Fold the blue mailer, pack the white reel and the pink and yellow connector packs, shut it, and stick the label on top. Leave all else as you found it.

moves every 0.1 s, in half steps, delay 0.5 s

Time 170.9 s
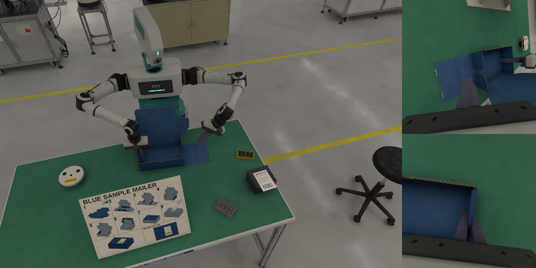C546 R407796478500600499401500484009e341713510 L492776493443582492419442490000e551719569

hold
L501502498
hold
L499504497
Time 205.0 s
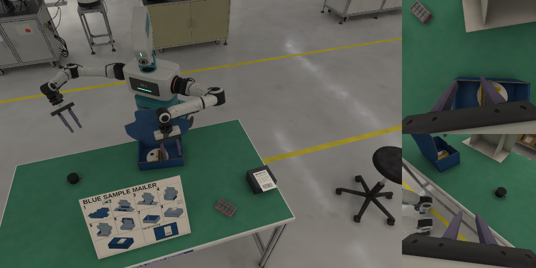C546 R313763506543582462434500424040e282726604 L460770463511598485406505466070e516705512

L581498425480478485500e501522492
L583500426478478484500e495516490
L583498426477478486505
L581496425479480487500
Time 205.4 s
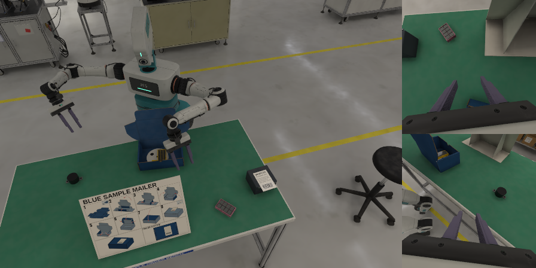C546 R313763506543582462434500424040e282726605 L478770447524594474414508449074e518707514

L581498425479480487500e483520480
L581498425477478486500
L578498428479478487503
L566496439483482488500
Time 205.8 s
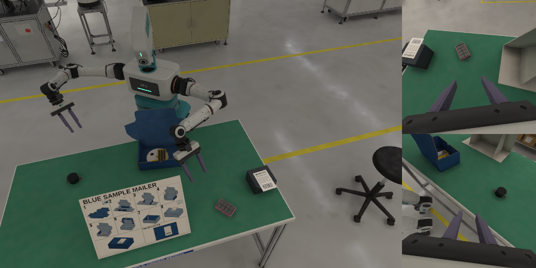C546 R313763506543582462434500424040e282726605 L497770431539586466425508434079e518710512

L551498453485488489500
L528498473
L507500490
L497500497498500499500
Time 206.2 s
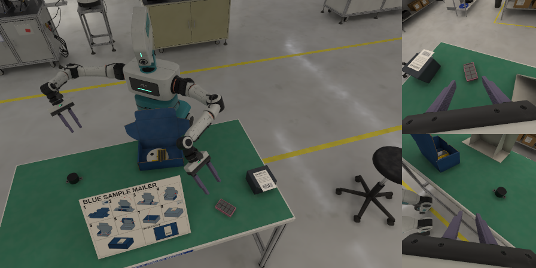C546 R313763506543582462434500424040e282726605 L515769415553576462438504422082e515713508

hold
hold
L506518494
L515538486
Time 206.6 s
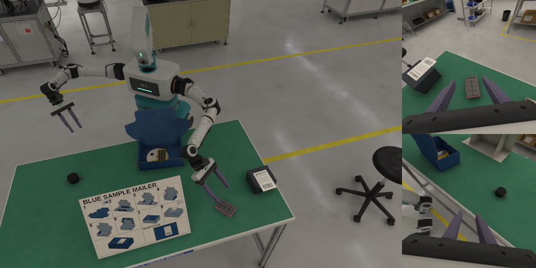C546 R313763506543582462434500424040e282726604 L524769407560570461444501417082e509716504

L523556480
L524566476
L521564481
L512556487
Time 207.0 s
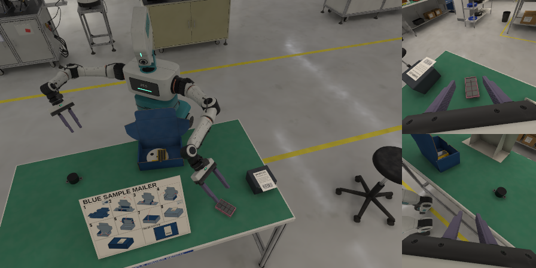C546 R313763506543582462434500424040e282726604 L524769406560569460444500417082e509716504

L506544494
L503538499
L500530500
L500522500
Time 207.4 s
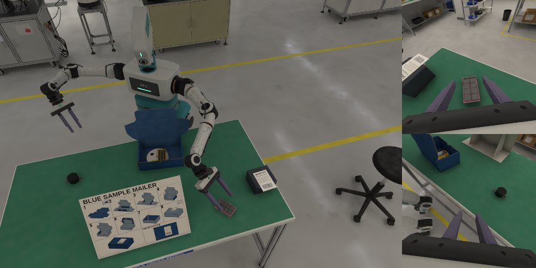C546 R313763506543582462434500424040e282726604 L529782402560569461445501417082e506722501

L500512500
hold
hold
L500500500500500500460
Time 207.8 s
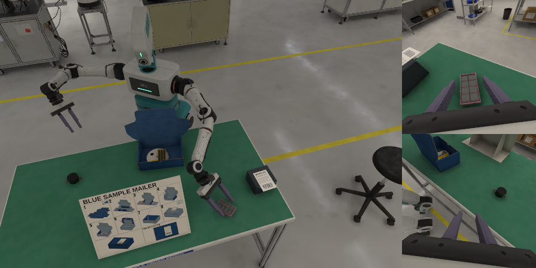C546 R313763506543582462434500424040e282726604 L530792401560569460445500417082e504727499

hold
hold
hold
hold
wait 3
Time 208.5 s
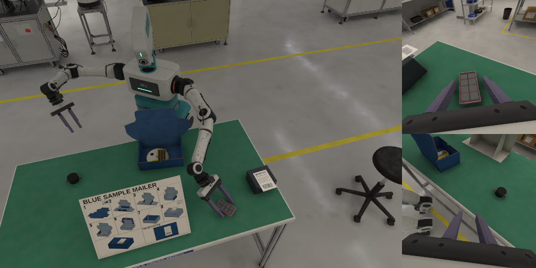C546 R313763506543582462434500424040e282726604 L530794401560569460444500417082e503729499

L500498500
L500488500
L498472499
L492452504
L486436510
L481426515e513456512
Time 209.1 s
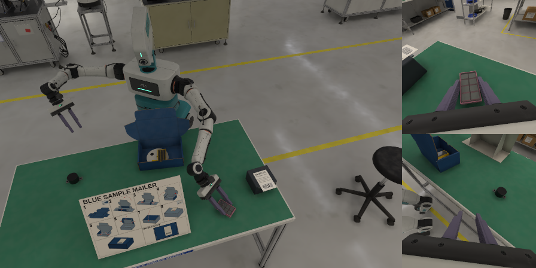C546 R313763506543582462434500424040e282726604 L530794401560569460444500417053e503729499

L476424517
L476434515
L484450512
L491474508
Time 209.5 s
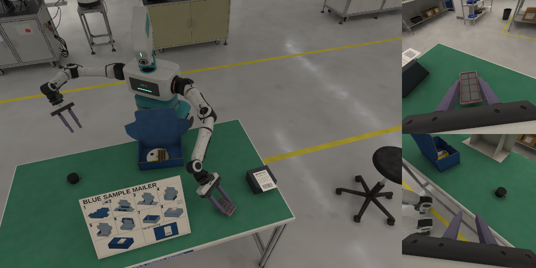C546 R313763506543582462434500424040e282726604 L530788401560569460444500417053e504726500

L497492503
hold
hold
L489500507500510500500
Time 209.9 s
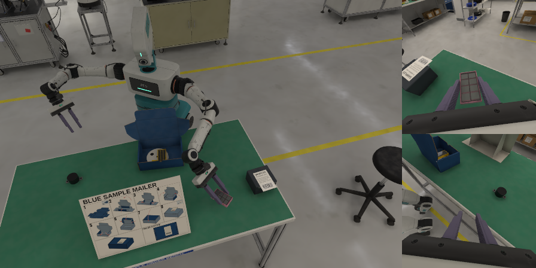C546 R313763506543582462434500424040e282726604 L525772404560569460444500417053e507717502

L476500517500520500500
L466498527499528502500
L459498531499534502500
L454500533500536500500
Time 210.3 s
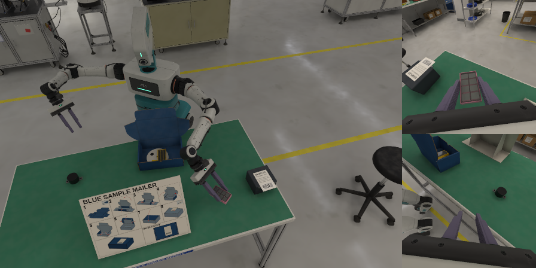C546 R313763506543582462434500424040e282726604 L524769405560569460445500417053e507716503

L453500535502536501500
L454500533502536501500
L454500533502536501500
L453500535500538500500
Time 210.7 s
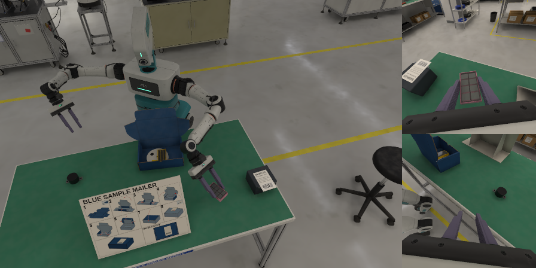C546 R313763506543582462435500424040e282726604 L518769409552569450431500427053e515715508

L452500537500538500500
L452500537500536500500
L453500535502536501500
L452500537502536501500
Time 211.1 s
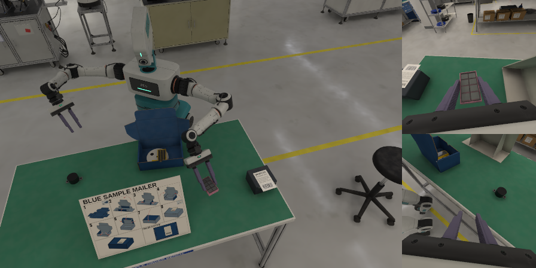C546 R313763506543582462435500424040e282726604 L507769417537569438414500449053e527718518

L452500537500536500500
L452498537500536500500
L452500539502536501500
L452500539502538501500
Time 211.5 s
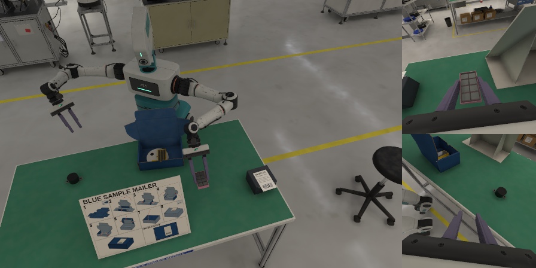C546 R313763506543582462434500424040e282726604 L497769425518569430403500475053e535724526

L452500539499538502500
L453500542499536502500
L453500542500536500500
L453500542502536501500
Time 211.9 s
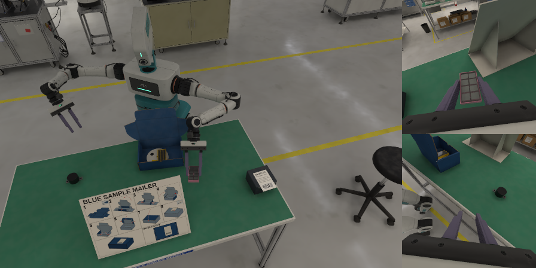C546 R313763506543582462434500424040e282726604 L486769434499569428400501502053e540729534

L451500543502538501500e503518516
L452500544500538500500e504518514
L452498544500536500500e503510509
L454500544500536500500e502506507
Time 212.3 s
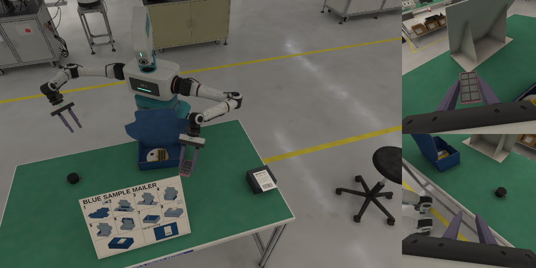C546 R313763506543582462434500424040e282726604 L476768443478569431405500530053e543734540

L454500544500536500500e499504502
L454498544500538500500e500502500
L454498544502538501500
L454500544502536501500
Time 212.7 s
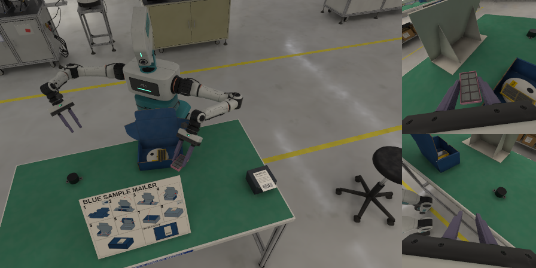C546 R313763506543582462434500424040e282726604 L465768452460569440417500556053e544737544

L456500545500536500500
L456500547500538500500
L456500547500538500500
L458506547500536500500
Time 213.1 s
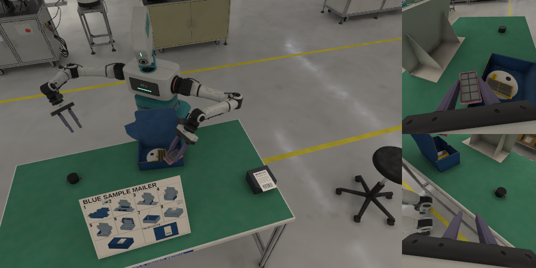C546 R313763506543582462434500424040e282726604 L455768462445569453436501577053e545738545

L460516546499534502500
L468540536501528503500
L480562523502520501500
L490566512
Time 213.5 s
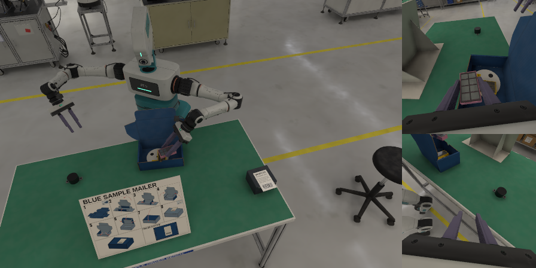C546 R313763506543582462434500424040e282726604 L445768472435570471460500591053e544736542

L499556504
L502538501
L500522500500500500513
L500508500
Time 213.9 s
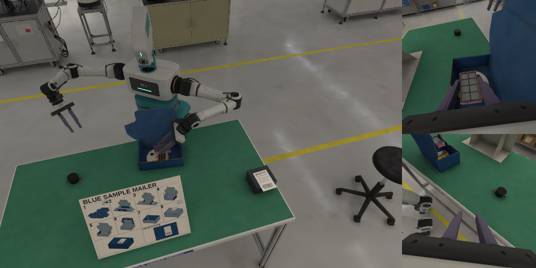C546 R313763506543582462434500424040e282726604 L437775480429569487482500598053e542733538

hold
hold
hold
hold
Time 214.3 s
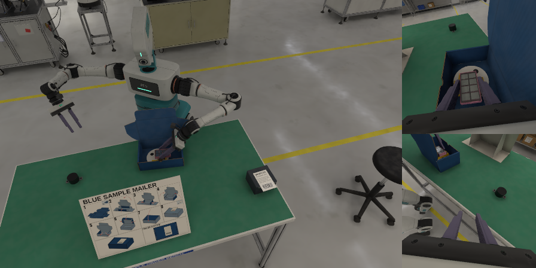C546 R313763506543582462434500424040e282726604 L437785481429569489484500599053e542733538

L500496500
L500474500
L502446501
L510422501
L520416502501500498495
L537442495501498496500
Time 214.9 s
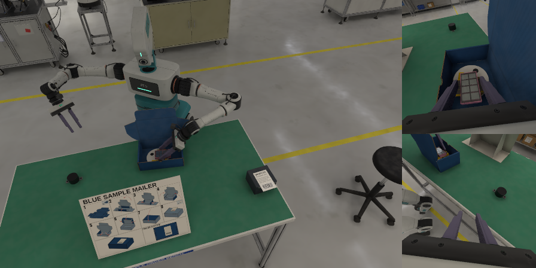C546 R313763506543582462434500424040e282726604 L437786481429569489484500599066e542733537

L555474484502494492487
L577488474504492489500
L593488471502490486480
L600486469503488484500
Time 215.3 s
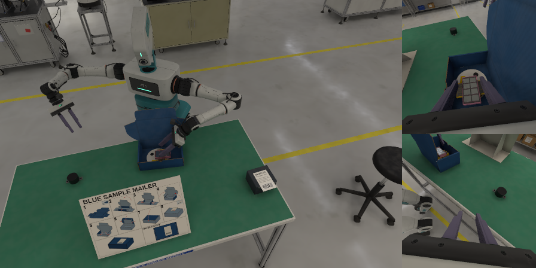C546 R313763506543582462434500424040e282726605 L438775481429569489484500599066e542733538

L600488469503488484495
L586490475504490487500
L565492481504494489500
L535496488501496492500
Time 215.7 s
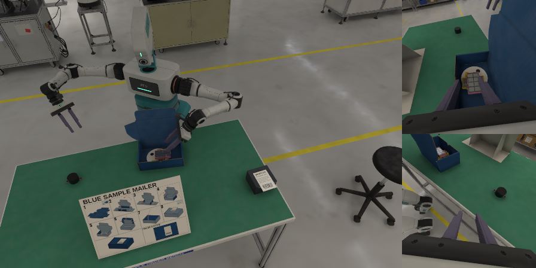C546 R313763506543582462434500424040e282726605 L450766478433573487480500598053e544734542

hold
hold
hold
B500500504
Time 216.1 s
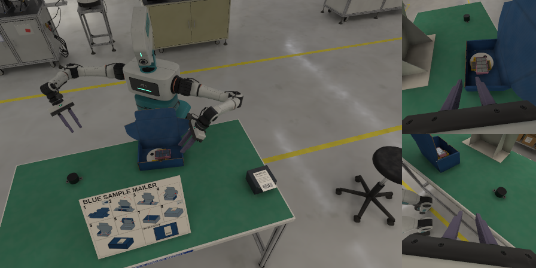C546 R313763506543582462434500424040e282726605 L470764473442580483472500596040e545736545

L500500500 B500500514
B500500528
R503500499 L504500499 B500500541
B500500553
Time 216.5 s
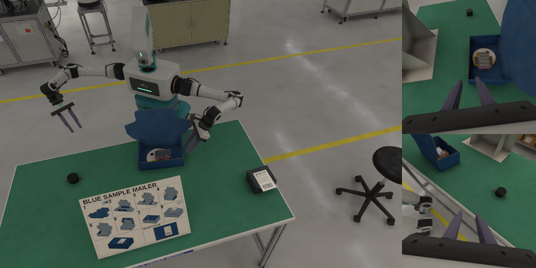C546 R313763506543582462434500424040e282726605 L475763471445582483470500595040e545736544

R503500499 L502500501 B500500562
B500500569
B500500571
B500500571
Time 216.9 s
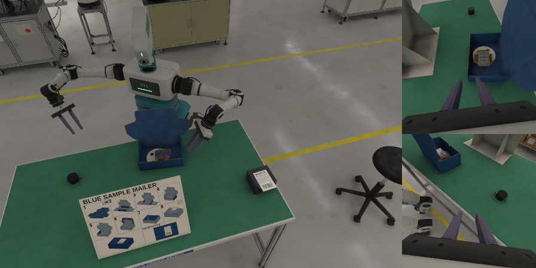C546 R317763502545582464438500422040e282726599 L480763474446582480466500594040e547735550

R500500500 B500500567
B500500561
B500500552
B500500540
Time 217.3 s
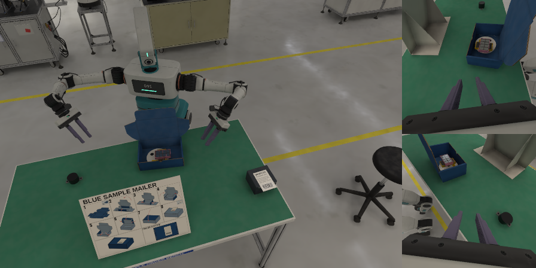C546 R338763485551582473453500412040e285726573 L504763487451582471450500586040e555736574

R498500499 B500500526
L498500499 B500500512
R496500501 L497500497
hold
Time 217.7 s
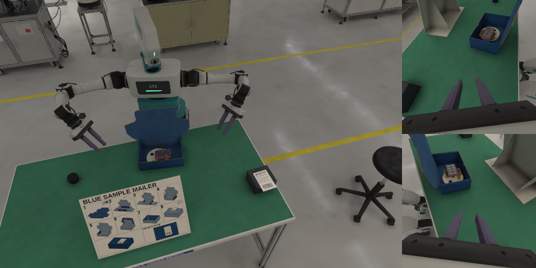C546 R364763470555582484472500404040e294726546 L526763507458582461433500574040e558736603

hold
hold
R504494514501496492500 L483496501496506505500
R508488528499490483500 L464490501494514513496
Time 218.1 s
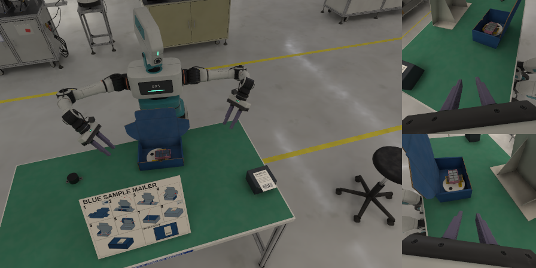C546 R376763466556582489481500402040e300726535 L534763516461582457427500568040e557736615

R511484539499486477500 L450486505492520518500
R512480548498484472503 L442484504489524520494
R513478552497484470500 L436484505489526522500
R513476552498484468500 L435482506489526522497
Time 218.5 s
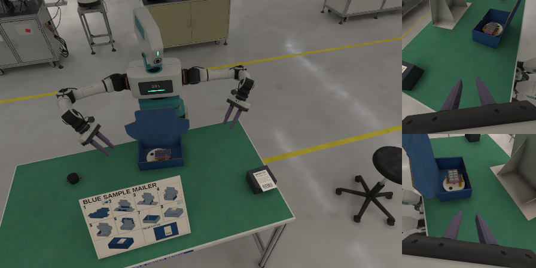C546 R375763466556582489481500402040e299726536 L533763516461582458427500568040e557735614

R513476550500482468500 L437482507488526524500
R513476552499482470500 L437482507488526524500
R515476553499482470500 L437482505488526524500
R519478552499482470500 L437480507489526522496
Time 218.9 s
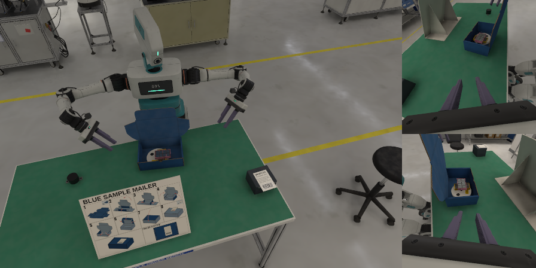C546 R377760474570572494490501400040e295729542 L523760517446574459437497578035e557736615

R537490548500486473500 L439482508489526522500
R556502543500488479496 L439482508488526524500
R568514530500492487500 L433484506489524522500
R575524516499498496493 L427488504490522518500
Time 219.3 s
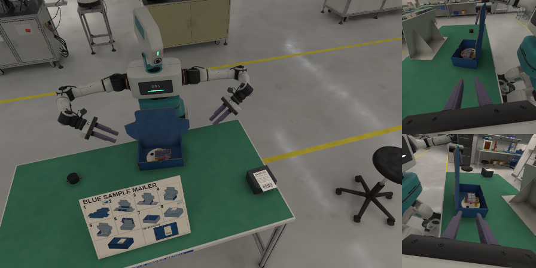C546 R380755486584553503503501400043e291732550 L509756518427560466454495589032e557735613

R576528512 L427498498494514513500
R574528511e518506464 L431508493498506506497
R565524508e517500466 L442510492499502502497
R549518505e515502473 L456510492
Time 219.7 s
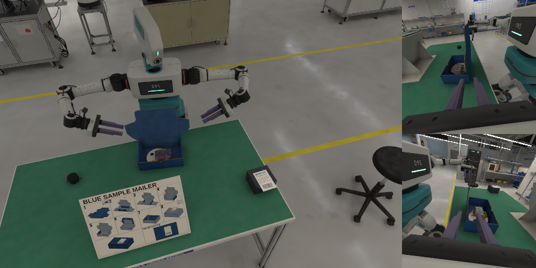C546 R388752496592536512514498401043e290734554 L495752520413544478474497597028e558733609

R524510504 L477506495
R508502502500500500497
R500500500500500500497
R500500500500500500464
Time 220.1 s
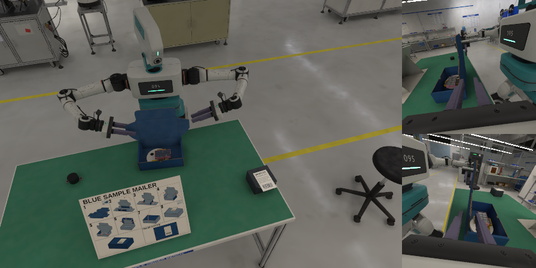C546 R405758500593534513515498401036e293736547 L479752519407535486485500599028e559730602

hold
hold
hold
hold
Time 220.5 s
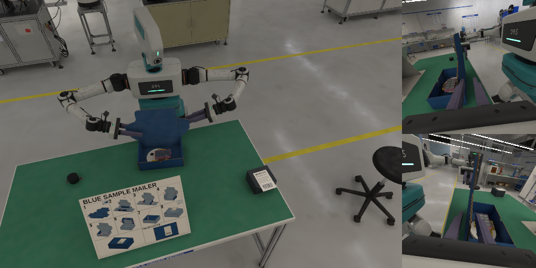C546 R411760500593534513515498401036e294736543 L473753518407534486486500599025e559729599

hold
hold
hold
L500500487500498500504e497488491
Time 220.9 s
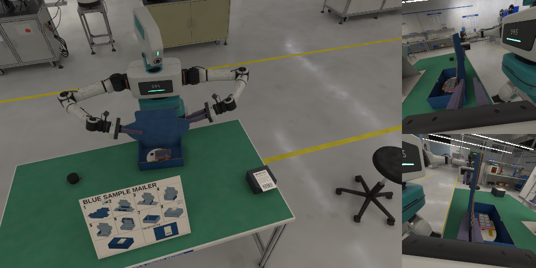C546 R411760501593534514515498401002e294736543 L473753518407534486485500599025e559729599

L496498473500498500524
L490498465
L485500462500500500540
L472500462
L460500466
L450500478
L442502486
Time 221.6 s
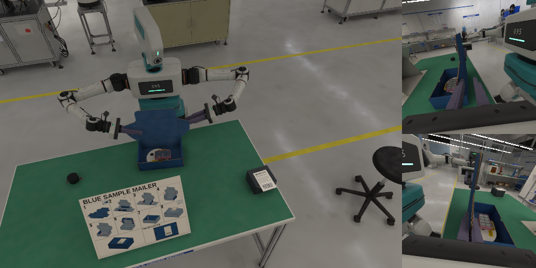C546 R411760500593534513514498401002e294736543 L473753514407534486485500599037e558727597

L439502489
L442500492500500500474e488482465
L464500501
L487498508500500500460
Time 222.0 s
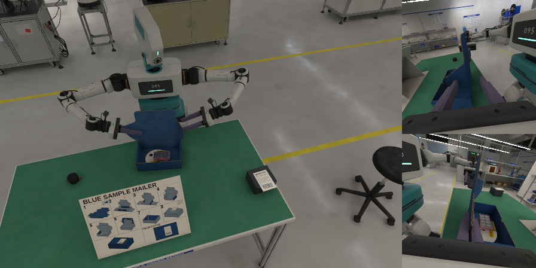C546 R411760500593534511513498401003e294736544 L467752507407534485484500599066e557723587

L498500512500500500460
L498500512500502500473
hold
L499500502500500500497
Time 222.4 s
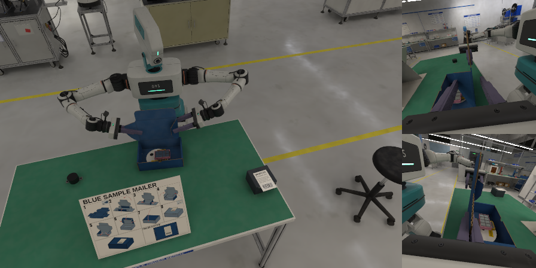C546 R411760500593534513515498401002e294736544 L455753504407534485484500599066e555720579

hold
L500500500500500500494
hold
hold
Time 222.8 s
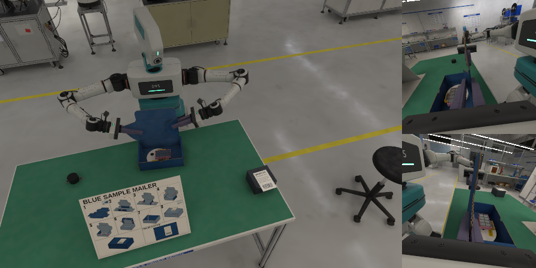C546 R411760501593534514515498401002e295736543 L454753506407534485484500599015e555720580

hold
R498500499500500500525
hold
hold
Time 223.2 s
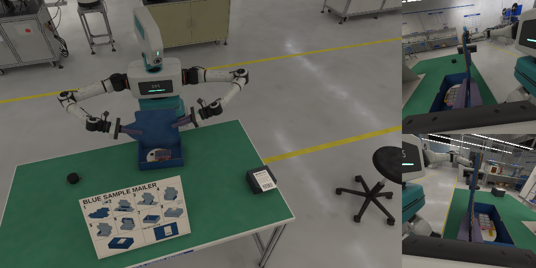C546 R411760500593534513515498401002e294736543 L454753506407534485484500599007e555720580

R500500500
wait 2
R496498499
R478492497
R454484494
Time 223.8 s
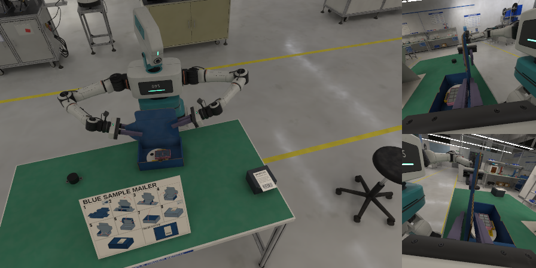C546 R411760500593534513515498401027e294736544 L454753506407534485484500599007e555720580

R432474491
R418470488
R413468489
R416470492
R432476514
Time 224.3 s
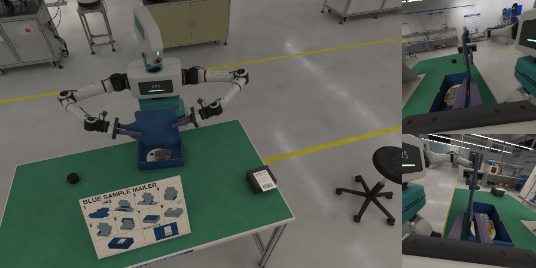C546 R408759500593534513515498401027e294736545 L454753506407534485484500599007e555720580

R457488537502498501500
R498502539504498501500
R532512531
R544514518
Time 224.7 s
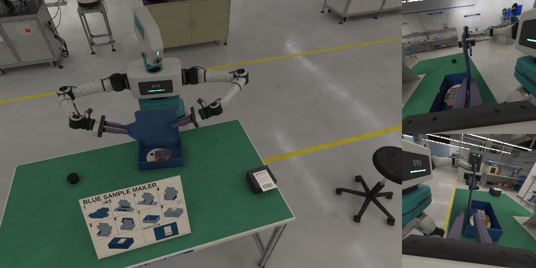C546 R390753497593534513515498401027e290734553 L454753506407534485484500599007e555720580

R539510508
R523506501
hold
R500500500
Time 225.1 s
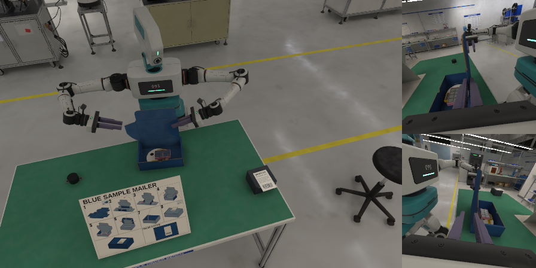C546 R385751504593534514515499401027e287732561 L454753506407534485484500599007e555720580

hold
R501498498
R504500489
R510500476500500500521
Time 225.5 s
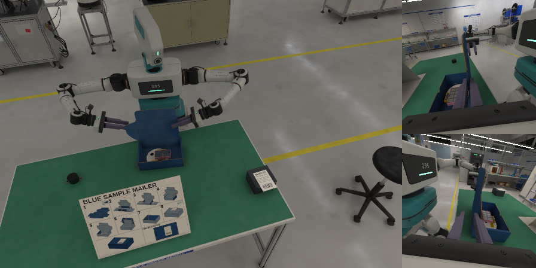C546 R391753506593535514515500401027e288733559 L454753506407534485484500599007e555720580

R517500468
R526500466500502500539
R537500470
R547498477
R554498490e519498462
R558500502e517494468
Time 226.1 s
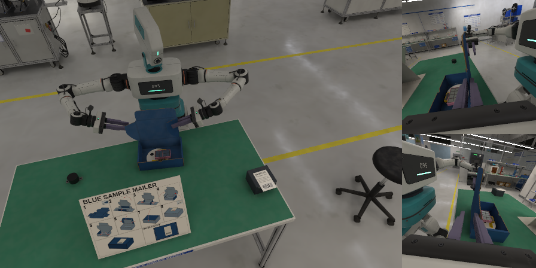C546 R392753503593534515516500401027e289733556 L454753506407534485484500599007e555720580

R561500507
R558500508501500498474
R534500511
R509500511500500500460
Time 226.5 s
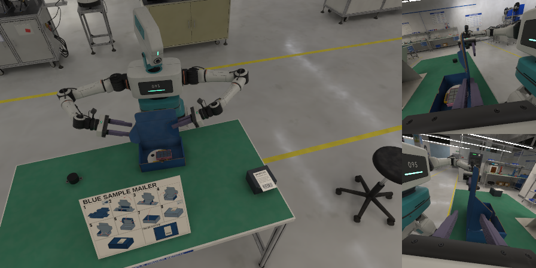C546 R399753497593535514515500401066e292735548 L454753506408535483482500598008e555720581

R498500512500500500460
R499500510500498500474
R501500504 L500500500
hold
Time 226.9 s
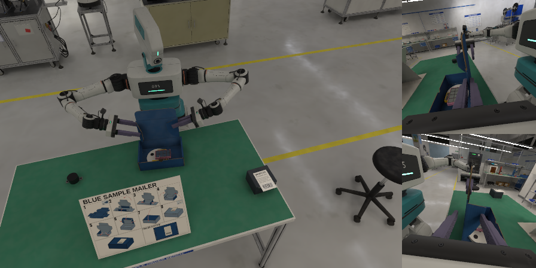C546 R412753498593534514515500401066e296734541 L454753506407534484483500599007e555720581

R499500502500500500493
R499500502500500500493
R500500500
hold
